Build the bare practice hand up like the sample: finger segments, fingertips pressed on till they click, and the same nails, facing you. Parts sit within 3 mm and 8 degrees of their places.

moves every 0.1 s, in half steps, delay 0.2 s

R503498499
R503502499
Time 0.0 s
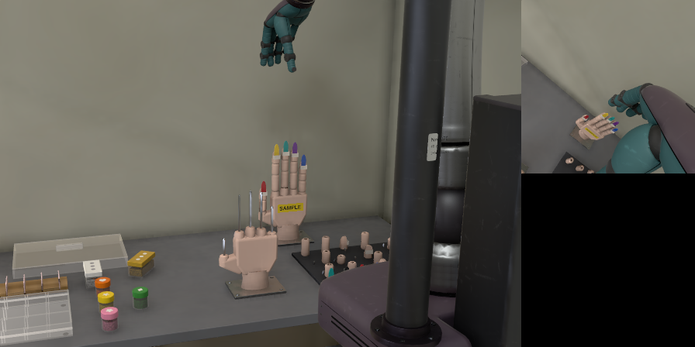C515 R509540605500600500458500591096t515488623i521606624m504606625r487607622l472604602e566494504

R503512499e500514500
R503528499e500530500
R503546497e500546500
R503560497e501554498
R503566499e501556498
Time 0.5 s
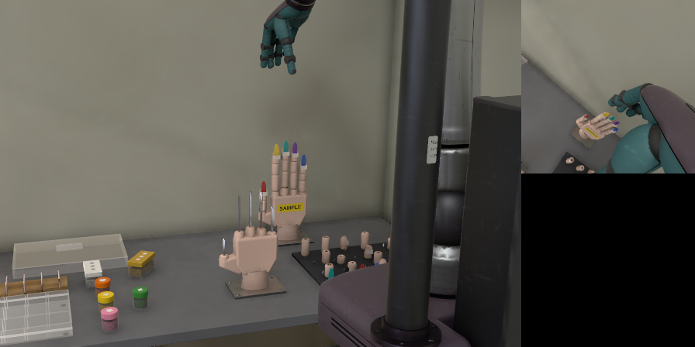C515 R509542605500600500458500591096t515488623i521606624m504606625r487607622l472604602e566498504

R503562499e500556500
R503558499e500556500
R501554498e500556500
R501554498e500556500
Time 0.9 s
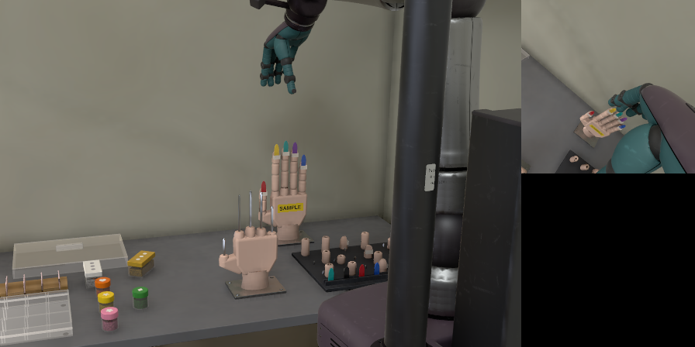C515 R509553605500600500458500591096t515488623i521606624m504606625r487607622l472604602e566506504

R501554498e500556500
R503556499e500556500
R503556499e500556500
R503552499e500556500
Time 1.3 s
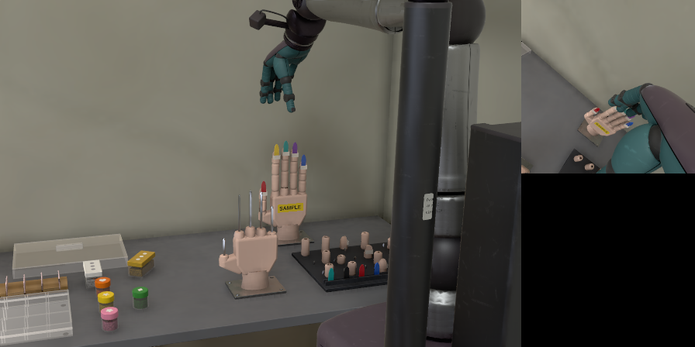C515 R509562605500600500458500591096t515488623i521606624m504606625r487607622l472604602e566515504

R503552499e500556500
R503548499e500556500
R503540499e500556500
R503526499
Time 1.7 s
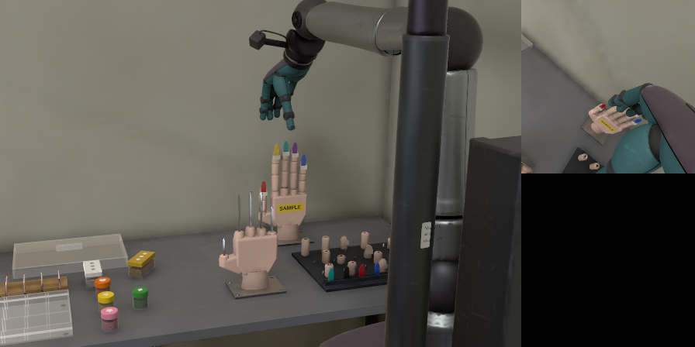C515 R509570605500600500458500591096t515488623i521606624m504606625r487607622l472604602e566524504

hold
hold
hold
hold
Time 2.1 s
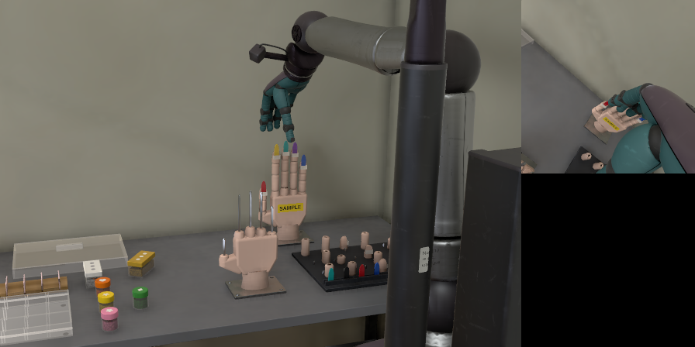C515 R509574605500600500458500591096t515488623i521606624m504606625r487607622l472604602e566529504

Rm500497500
Ri498500500m500480498r500487501l500497502
Ri496500500m501453483r500460494l502476507
Ri495500500m502443459r502439468l506444494
Ri496500500m502459454r503448450l507438465
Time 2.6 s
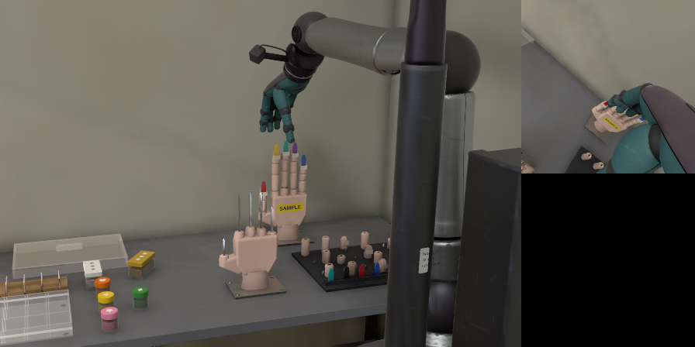C515 R509575605500600500458500591096t515488623i520606624m504594625r487600622l472603603e566529504

Rm501483466r502474452l505460454
Rm501497485r501494473l502489463
Rr500500490l500500487
Rt500502501i500496501l500501494
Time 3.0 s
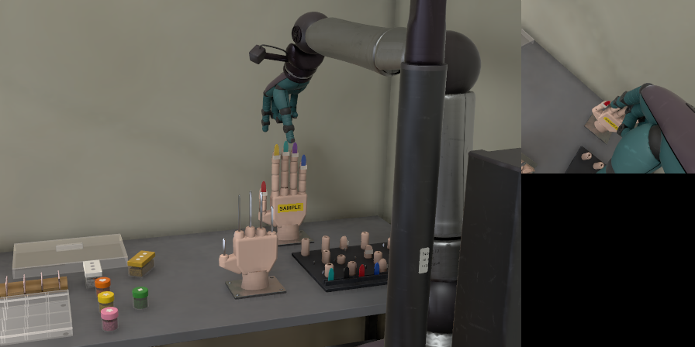C515 R509575605500600500458500591072t515488623i515605624m506544576r490540569l479538565e566529504

R506506501t500512501i500483501
R514518508
R528546521498502504500t500513501i500487500
R541576536498504505500i500487500
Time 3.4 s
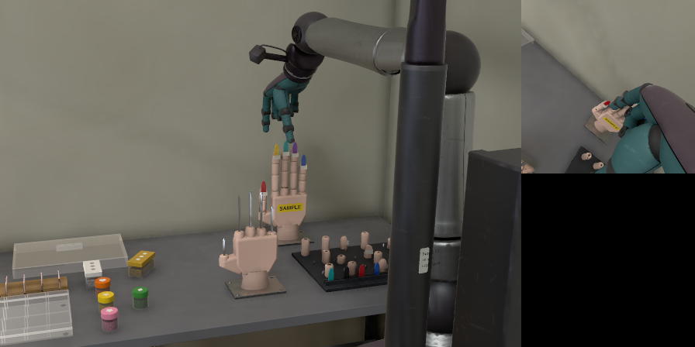C515 R509575605500600500458500591061t515493624i515594625m506544575r490540566l478539560e566529504

R554602546497506507500t500505498i500486500
R559614553498508510500t500509499i500487500
R565620556498508510500t500511500i500489500
R565620556497510512500t500512500i500496500
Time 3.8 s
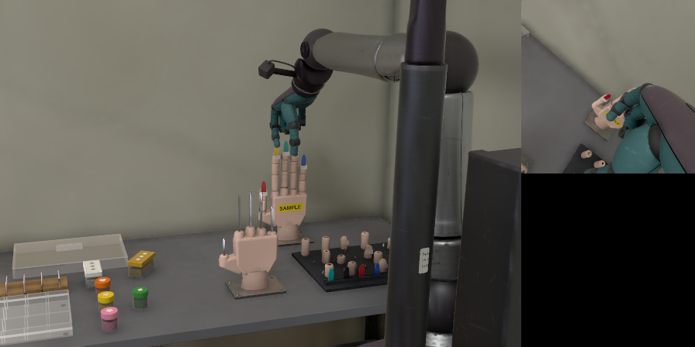C515 R515587611497600498460500592041t515504624i515577625m506544575r490540566l478539560e566529507

R566620558497510512500t500512500i500496500
R568618559497510512500t500510500
R568618559497508512500t500499500
R567620556498508510500t501514497i502482496m500500498r500500498l501500499
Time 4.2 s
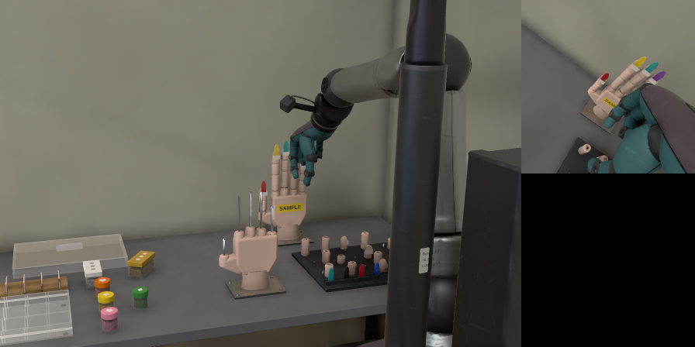C515 R525606620491600497464500593023t515519624i516570625m506544575r490540566l478539560e565531517

R562616552498508510500t500504500i500499500m499500500r500500499l501500500
R554608546499508508500t501520495i502484495m500500498r500500498l501500499
R540590533t499498501i498509502m500499500r500500499
R524572520m500500501r500500501l500500501
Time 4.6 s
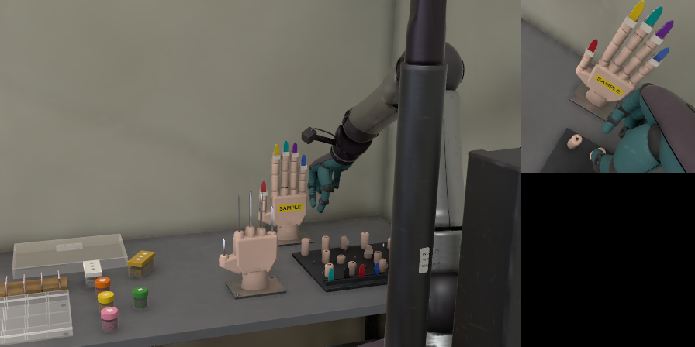C515 R535625629485599495468500595010t516527623i516562624m506544574r490540565l479539559e568535530

R512548508l500500501
Rt500496501
R503510499500500500500i500501500
hold
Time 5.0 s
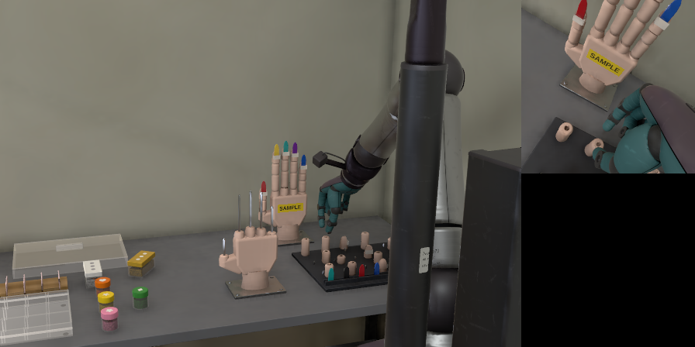C515 R539636633483599495470500595015t515526624i515568625m506544575r490540566l479539560e570538537

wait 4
R501496498
hold
hold
hold
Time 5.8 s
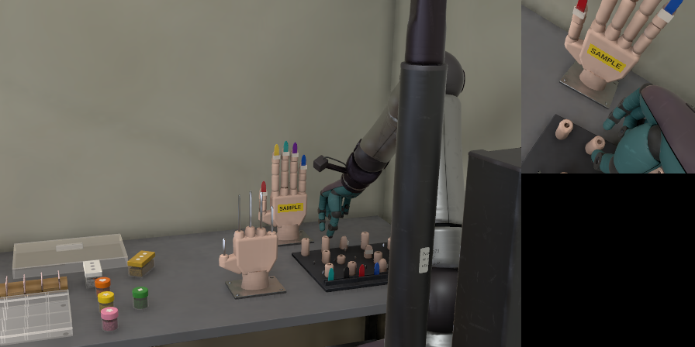C515 R539637633484599495470500595016t515525624i515568625m506544575r490540566l479539560e570538537

R500512500
R501526503
R502536501
R502534501
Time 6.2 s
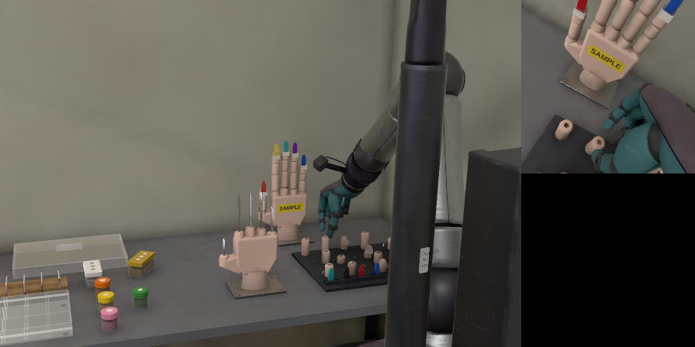C515 R539639633484599495470500595016t515525624i515568625m506544575r490540566l479539560e570539538

R501524498
hold
hold
R501500498
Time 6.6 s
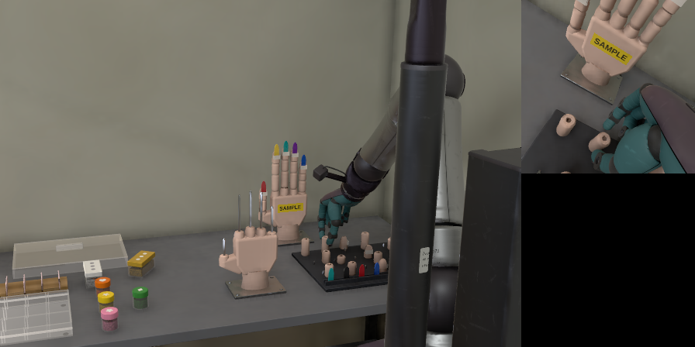C515 R539643633483599495470500595016t515525624i515568625m506544575r490540566l479539560e571540540

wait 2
Rt500505500i500495500
hold
Rt500505500i500495500
Rt500504500i500495500
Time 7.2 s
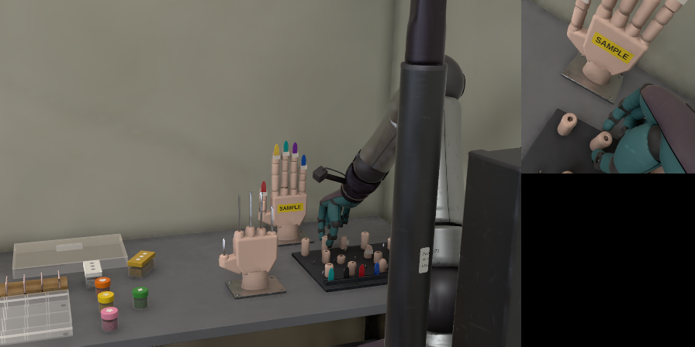C515 R539643633484599495470500595010t515529624i515564625m506544575r490540566l479539560e571540540

Rt500504500i500495500
Rt500504500i500494500
Rt500503499i500496499m500500499r500500499
Rt500507497i501493497m500500497r500500497l500500498
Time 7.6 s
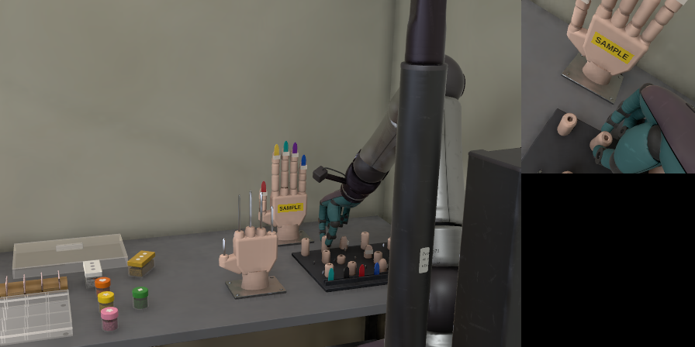C515 R539643633484599495470500595007t515531625i515561626m506544575r490540566l479539560e571540540

R501494498t501508497l501500497
R501482498t501511498i502491498m500500497r500500497
R496462494500498500500t501510498i501491498m500500497r500500497l501501497
R489440486500494500500m500500497r500500497
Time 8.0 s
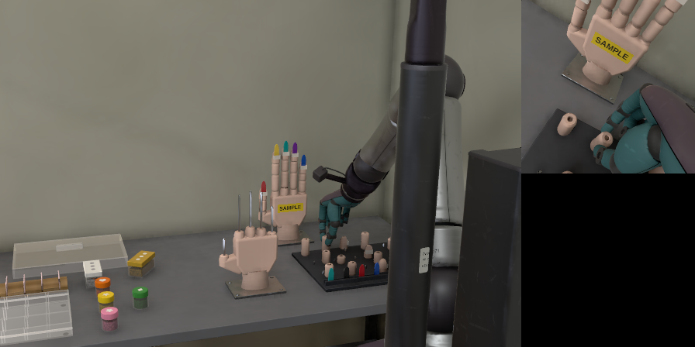C515 R539642633483599495470500595006t515532624i516561625m506544572r490540563l479539557e571540540

R474420471500486500500t501507498i501492497m500500497r500500497l500500498
R455404453500478500500t500505499i501494498m500500497l500500498
R439392440500470500500m500500497r500501499l500501499
R430388431500464500500m500500499
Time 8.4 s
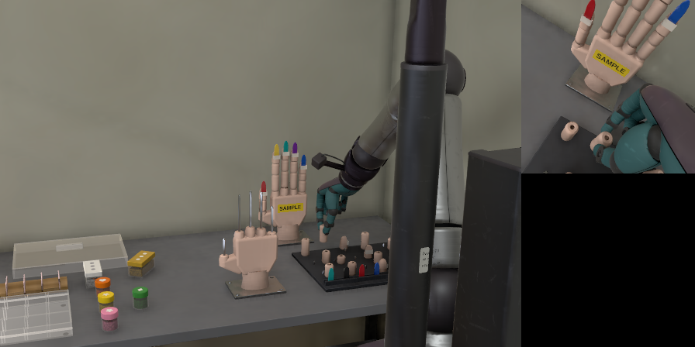C515 R534630628484599494463500593006t515531625i516560626m506544568r490540560l479540554e570536533

R426388425499460502500
R425392422497458501500t501507498l500500501
R422394421497456501500t501508498i501493498
R420396420500456500500t501509498m500500499l500500499
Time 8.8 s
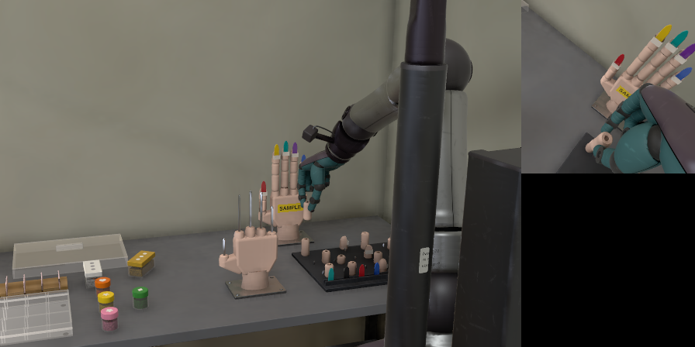C515 R524614618485598491446500584006t515531625i516560626m506544567r490541560l479541554e569532522

R419398417500456500500i501492498r500501499
R416402414500456500500t501510497i501491497m500500498r500501498l500501498
R413410410499458502500i501490497m500500497l500501498
R408420406499458502500t501507498i501492498r499501498
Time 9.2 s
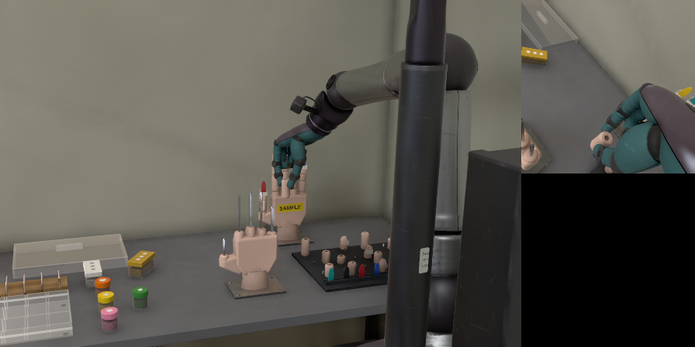C515 R509596604489599487426500567005t515532624i515560626m506544566r490542559l478541553e569530514

R412442408499462502500m500500499
R416470414500468500500t501505499i501494499m500500501r499500500l501499501
R433498430500476500500t500505499m500500502r500499502l501499502
R453520453m500500503
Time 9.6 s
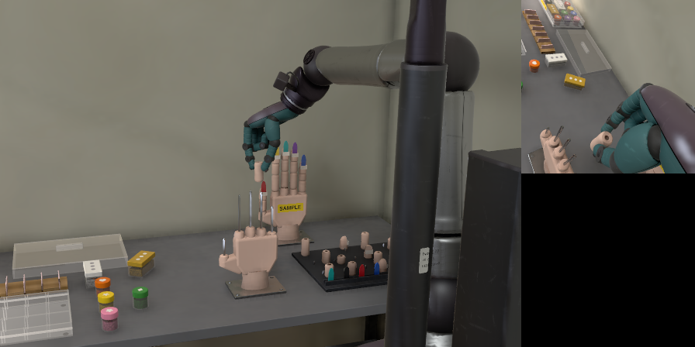C515 R496588591491599485415500552006t515532624i515561626m506544564r490542557l478541552e568530510

R476526471r500500502l500500502
R491520487
R498510495499498502500
hold
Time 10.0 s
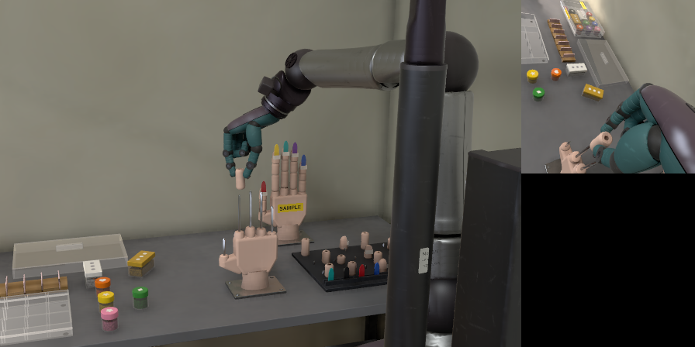C515 R490591585492599485412500547006t515531625i516560626m506544567r490542560l478541554e567529509

hold
hold
hold
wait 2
R504498500
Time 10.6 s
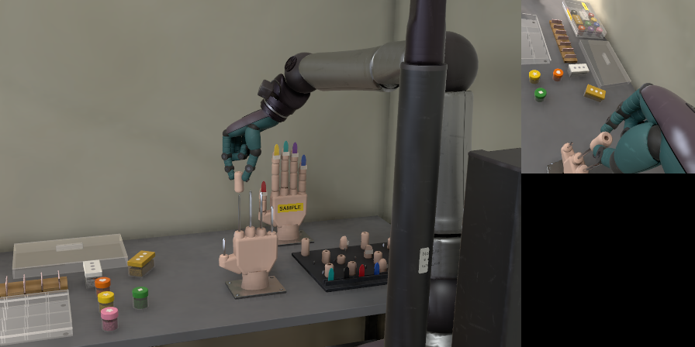C515 R490592585491598485411499546006t515531625i516560626m506544567r490542560l478541554e567530510

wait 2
R503502497
R504508495501500503500
R504512495
R504516495
